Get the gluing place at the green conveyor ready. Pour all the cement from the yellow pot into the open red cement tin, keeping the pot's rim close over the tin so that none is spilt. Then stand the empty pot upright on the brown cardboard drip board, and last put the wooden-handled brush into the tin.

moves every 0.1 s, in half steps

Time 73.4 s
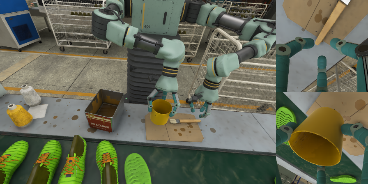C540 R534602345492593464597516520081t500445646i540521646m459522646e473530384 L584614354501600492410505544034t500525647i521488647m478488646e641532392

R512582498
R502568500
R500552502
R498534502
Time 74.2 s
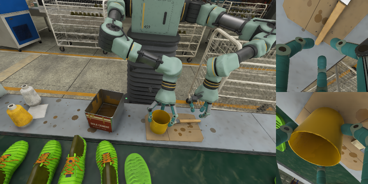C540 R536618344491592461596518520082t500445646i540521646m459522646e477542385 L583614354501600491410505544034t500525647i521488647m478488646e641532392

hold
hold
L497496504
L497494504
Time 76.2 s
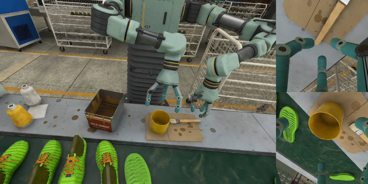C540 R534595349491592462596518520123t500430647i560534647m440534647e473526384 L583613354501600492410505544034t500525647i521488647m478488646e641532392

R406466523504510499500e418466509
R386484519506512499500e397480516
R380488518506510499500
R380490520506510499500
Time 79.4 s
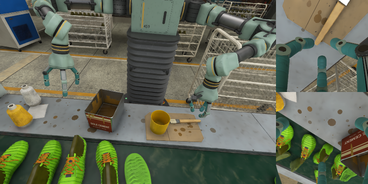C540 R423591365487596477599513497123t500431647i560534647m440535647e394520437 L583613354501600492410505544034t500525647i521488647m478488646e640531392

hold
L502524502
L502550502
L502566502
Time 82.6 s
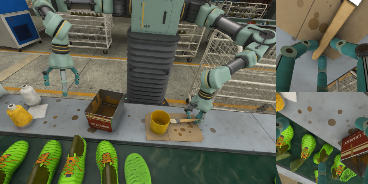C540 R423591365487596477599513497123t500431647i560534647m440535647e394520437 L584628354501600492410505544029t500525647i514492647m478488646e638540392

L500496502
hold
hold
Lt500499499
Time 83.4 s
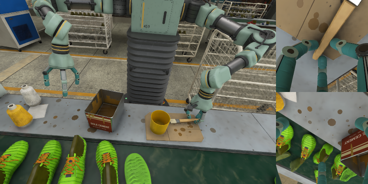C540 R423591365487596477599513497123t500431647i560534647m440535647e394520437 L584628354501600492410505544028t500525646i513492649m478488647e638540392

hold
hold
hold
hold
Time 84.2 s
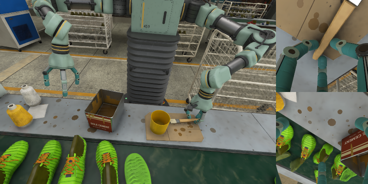C540 R423591365487596477599513497123t500431647i560534647m440535647e394520437 L584628354501600492410505544028t500525646i513492649m477488647e638540392

L500464502
L496438501
L490420503502498500500
L481402503508490501500
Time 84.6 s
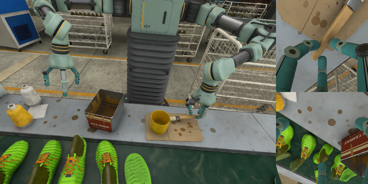C540 R423591365487596477599513497123t500431647i560534647m440535647e394520437 L582617354501600492410505543027t500525646i512493649m478488647e640535392

L473394504516482502500
L467400506522474503500
L465414503524472503500
L477448503518478502500
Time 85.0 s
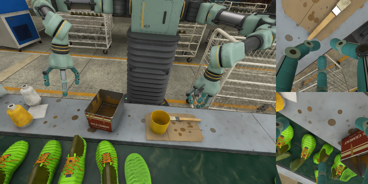C540 R423591365487596477599513497123t500431647i560534647m440535647e394520437 L577601355500600503405499531026t500525646i511494648m478487647e636526389

L490476503
hold
hold
L510514503496508499500i511493498
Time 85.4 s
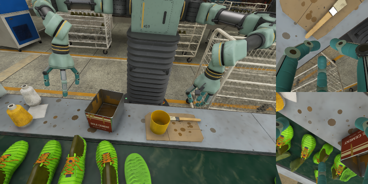C540 R423591365487596477599513497123t500431647i560534647m440535647e394520437 L576598355499600507404497526026t500525646i511494648m478487647e635524388

L520534505492518501500
L527554508486528500500t500500501i510494499
L527562508482532500500
L523572507482532500500
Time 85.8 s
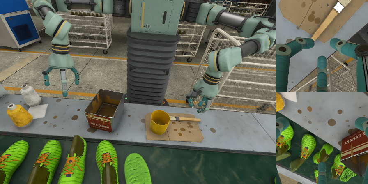C540 R423591365487596477599513497123t500431647i560534647m440535647e394520437 L580607356500600500408500540034t500525647i521488647m478487647e638528390

L520580505486528500500
L512578504490518501500
L508570503
L502554502498502500500
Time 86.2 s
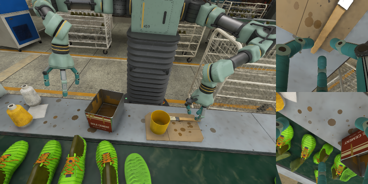C540 R423591365487596477599513497123t500431647i560534647m440535647e394520437 L582623356500600493415503552034t500525647i521487647m478487647e640536392

L500542502
L500526500
L502518502
hold
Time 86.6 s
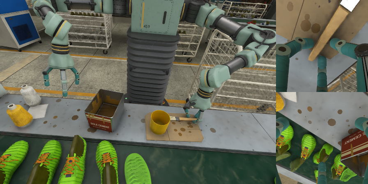C540 R423591365487596477599513497123t500431647i560534647m440535647e394520437 L582628356500600493415503552034t500525647i521487647m478487647e639540392

L502502502
hold
hold
Li496502501
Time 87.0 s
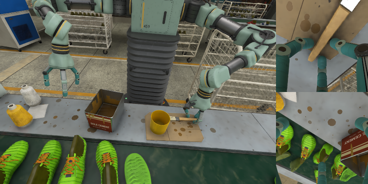C540 R423591365487596477599513497123t500431647i560534647m440535647e394520437 L582628356500600493415503552034t500525647i521487647m478487647e639540392

hold
hold
Li496502501
Li496503501
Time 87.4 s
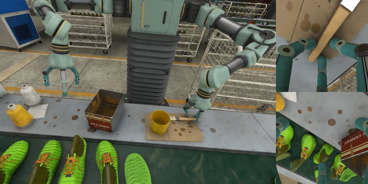C540 R423591365487596477599513497123t500431647i560534647m440535647e394520437 L582628356500600493415503552031t500525647i517490648m478487647e639540392

hold
Li496503500
Li494503499
Li494503499
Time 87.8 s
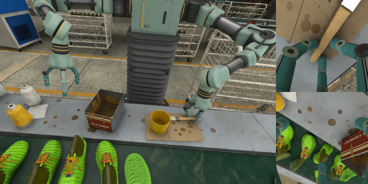C540 R423591365487596477599513497123t500431647i560534647m440535647e394520437 L582628356500600493415503552028t500525647i514492649m478488647e639540392

Li493504498
hold
Li495503498
Lm502499500
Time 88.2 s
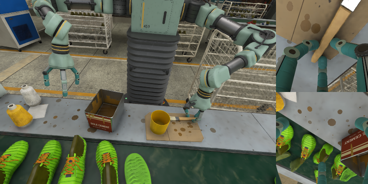C540 R423591365487596477599513497123t500431647i560534647m440535647e394520437 L582628356500600493415503552028t500525647i513493649m477488647e639540392

L500496502
L500482502t500499499
L498464502
L494438501502498500500
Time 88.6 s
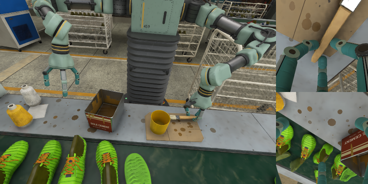C540 R423591365487596477599513497123t500431647i560534647m440535647e394520437 L582625356500600493415503552028t500525647i513493649m477488647e639539392

L486418502504494501500
L475404503512486500500
L467402504518476499500
L462412501524470499500
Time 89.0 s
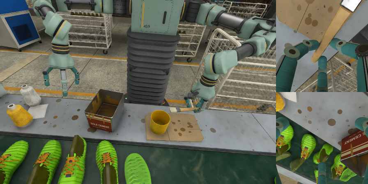C540 R423591365487596477599513497123t500431647i560534647m440535647e394520437 L578610357500600499411501545028t500525646i513493649m477488647e637530390

L462428501526468500500
L465442501528466500500
L465450501526466500500
L465452501526466500500
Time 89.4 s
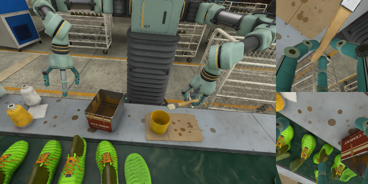C540 R423592365487596477599513497123t500431647i560534647m440535647e394520437 L571598357499599516403495524028t500525646i513493649m477488647e630525385

L463456503526466500500
L461458503526466500500
L461460503526466500500
L459460502526466500500
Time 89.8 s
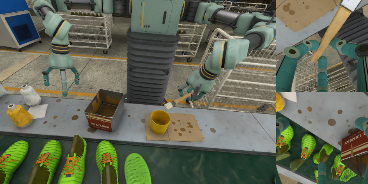C540 R423592365487596477599513497123t500431647i560534647m440535647e394520437 L563590358493594534400493498028t500525646i513493649m477488647e623523381

L457460504526466500500
L455464506526466500500
L453466506526466500500
L451468507526466500500
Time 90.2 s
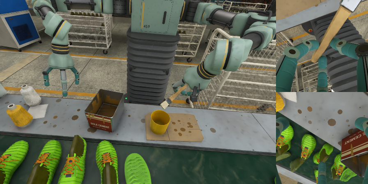C540 R423592365487596477599513497123t500431647i560534647m440535647e394520437 L555584358486588546402495478028t500525646i513493649m477488647e616523378

L451468507526466500500
L450470509526466500500
L448472509526468500500
L446474511526466500500
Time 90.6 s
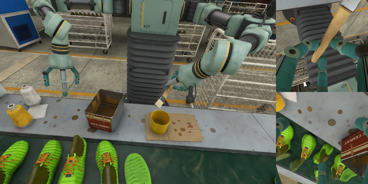C540 R423592365487596477599513497123t500431647i560534647m440535647e394520437 L543577360474578557411503455028t500525646i513493649m477488647e610525376

L444474510526466500500
L444476510526466500500
L442478512526466500500
L440480512526466500500
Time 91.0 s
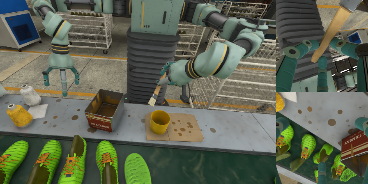C540 R423592365487596477599513497123t500431647i560534647m440535647e394520437 L532573362461568562423513438028t500525646i513493649m477488647e605529375

L440482514526466500500
L438482514526466502500
L437484516526466502500
L437484518526466500500
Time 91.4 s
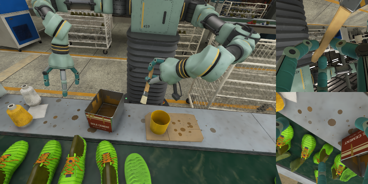C540 R423592365487596477599513497123t500431647i560534647m440535647e394520437 L519570364447557563438524426028t500525646i513493649m477488647e603536375

L435486517526466500500
L433488517528466500500
L433490517528464500500
L433492517526464500500
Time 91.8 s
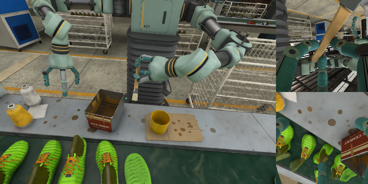C540 R423592365487596477599513497123t500431647i560534647m440535647e394520437 L506568367434546559455539419028t500525646i513493649m477488647e600543376

L433492519526466500500
L431494519526466500500
L429496518526466500500
L429498518526464500500
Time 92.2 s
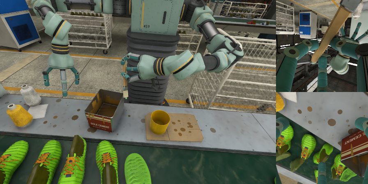C540 R423592365487596477599513497123t500431647i560534647m440535647e394520437 L492567369422538550473553419028t500525646i513493649m477488647e598550377

L429500520526464500500
L428502522526466500500
L427502520526466500500
L427504520526466500500
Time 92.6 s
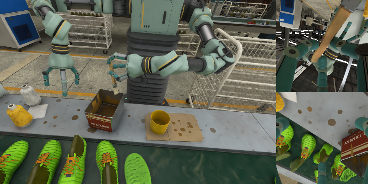C540 R423592365487596477599513497123t500431647i560534647m440535647e394520437 L478568372413530538491566425028t500525646i513493649m477488647e594557379

L427506520526466500500
L437506520524470501500
L449504515518476500500
L472502510512484500500
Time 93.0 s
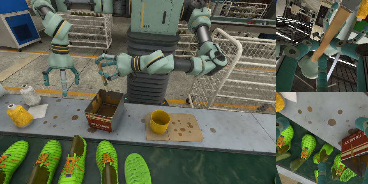C540 R423592365487596477599513497123t500431647i560534647m440535647e394520437 L467569375407526527502575434028t500525646i513493649m477488647e588561380

hold
hold
hold
hold
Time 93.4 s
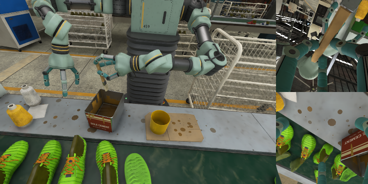C540 R423592365487596477599513497123t500431647i560534647m440535647e394520437 L465569375406526524505577436028t500525646i513493649m477488647e588561380

L502522502
L502552502498500500500
L501586504
L501600504498500502500
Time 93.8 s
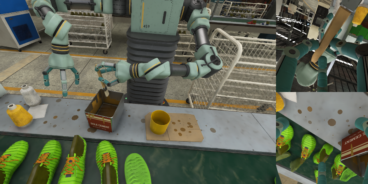C540 R423592365487596477599513497123t500431647i560534647m440535647e394520437 L465580375407526524505576436028t500525646i513493649m477488647e587566383

L499600506498500502500
L497588508
L495568509498500500500
L492552511
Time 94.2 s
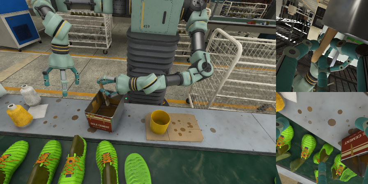C540 R423592365487596477599513497123t500431647i560534647m440535647e394520437 L464595376406526524504576435028t500525646i513493649m477488647e585577389

L492532511
L495520509
L497508506
hold
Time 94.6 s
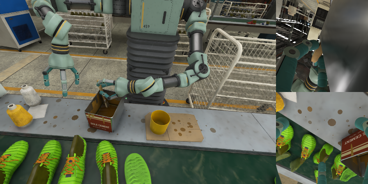C540 R423592365487596477599513497123t500431647i560534647m440535647e394520437 L463601377406526524504576435028t500525646i513493649m477488647e583579391

hold
hold
hold
hold
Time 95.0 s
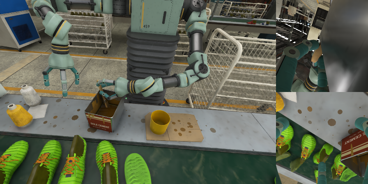C540 R423592365487596477599513497123t500431647i560534647m440535647e394520437 L463601377406526524504576435028t500525646i513493649m477488647e583579391

L504494503
hold
hold
hold
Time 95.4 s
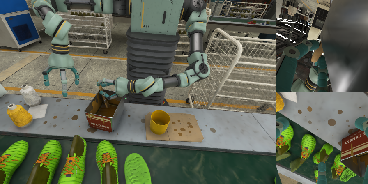C540 R423592365487596477599513497123t500431647i560534647m440535647e394520437 L463600377406526524504576435028t500525646i513493649m477488647e583579391

Li497502499
Li499501500m501500500
Lt500501500i501500500m499500500
Lt500503500i502499499m498499500
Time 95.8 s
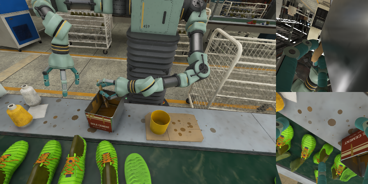C540 R423592365487596477599513497123t500431647i560534647m440535647e394520437 L463600377406526524504576435029t500525646i514492650m477488647e583579391

Lt500504500i503498499m496498500
Lt500505500i504498499m496497500
Lt500511500i514491498m490493500
Lt500516500i521487498m487491500
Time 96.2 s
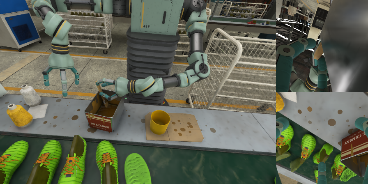C540 R423592365487596477599513497123t500431647i560534647m440535647e394520437 L463600377406526524504576435046t500534647i521488648m470484647e583579391

Lt500511500i518489498m491493500
Lt500504500i511494499m496497500
hold
hold
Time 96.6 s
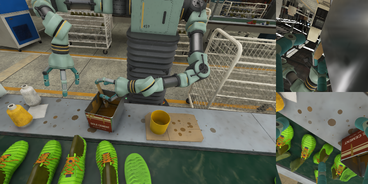C540 R423592365487596477599513497123t500431647i560534647m440535647e394520437 L463600377406526524504576435067t500542647i535479647m464479647e583579391

hold
L502496500
hold
L500496498
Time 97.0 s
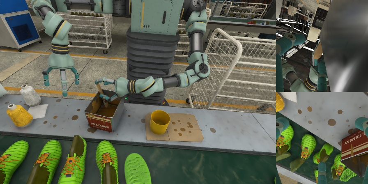C540 R423592365487596477599513497123t500431647i560534647m440535647e394520437 L463600377406526524504576435067t500541647i536479647m464479647e583579391

hold
hold
L504494501
L512490498
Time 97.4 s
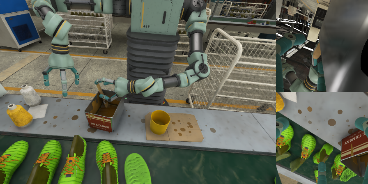C540 R423592365487596477599513497123t500431647i560534647m440535647e394520437 L463600377406526524504576435067t500541647i536479647m464479647e582579391

L525482493
L542470490
L554458487
L564448487
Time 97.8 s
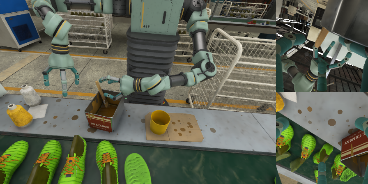C540 R423592365487596477599513497123t500431647i560534647m440535647e394520437 L469596375406526524504576435067t500541647i536479647m464479647e589577389

L569440485
L569434485
L566434487
L556440490
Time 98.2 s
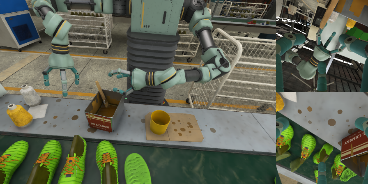C540 R423591365487596477599513497123t500431647i560534647m440535647e394520437 L483584371406526524505576435067t500541647i536479647m464479647e601570387

L546452492
L527470496500502502500
L512486500
hold
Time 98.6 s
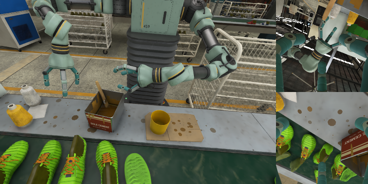C540 R423591365487596477599513497123t500431647i560534647m440535647e394520437 L487579370406526524504576435067t500541647i536479647m464479647e606567386

hold
hold
hold
hold
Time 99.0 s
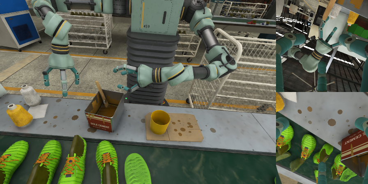C540 R423592365487596477599513497123t500431647i560534647m440535647e394520437 L487579370406526524504576435067t500541647i536479647m464479647e606567386

hold
hold
hold
hold
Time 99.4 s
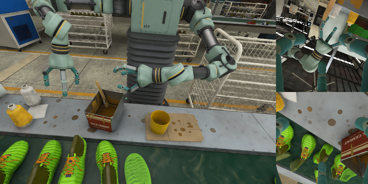C540 R423592365487596477599513497123t500431647i560534647m440535647e394520437 L487579370406526524504576435067t500541647i536479647m464479647e606567386

hold
hold
hold
hold
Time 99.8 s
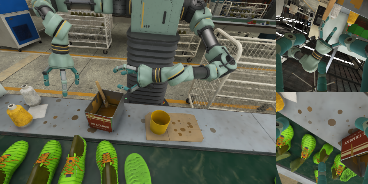C540 R423592365487596477599513497123t500431647i560534647m440535647e394520437 L487579370406526524504576435067t500541647i536479647m464479647e606567386

hold
hold
hold
hold
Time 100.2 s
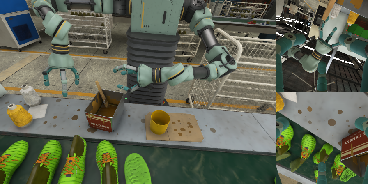C540 R423592365487596477599513497123t500431647i560534647m440535647e394520437 L487579370406526524504576435067t500541647i536479647m464479647e606567386

done
